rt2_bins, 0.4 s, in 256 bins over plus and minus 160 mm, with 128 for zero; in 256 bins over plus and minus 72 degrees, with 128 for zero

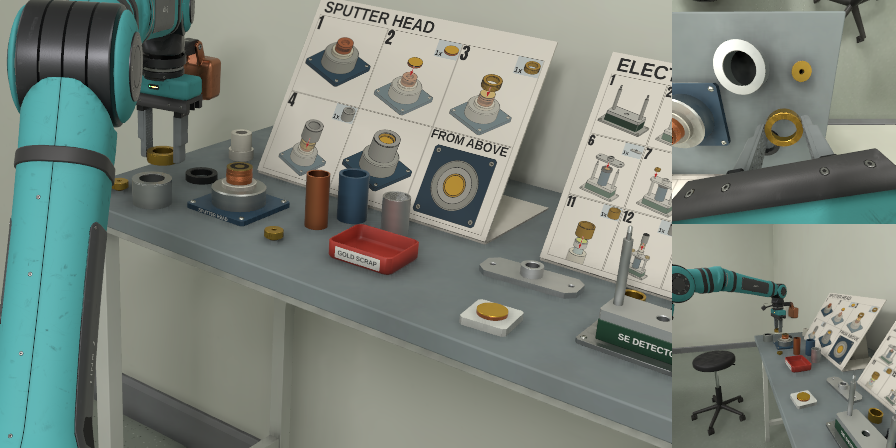R 667 622 51, 0 0 -100, -38 93 0, 47. Camera -289 -718 600, 66 66 -37, 72 -69 5

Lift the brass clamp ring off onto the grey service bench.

0 126 137 109 128 128 102 169
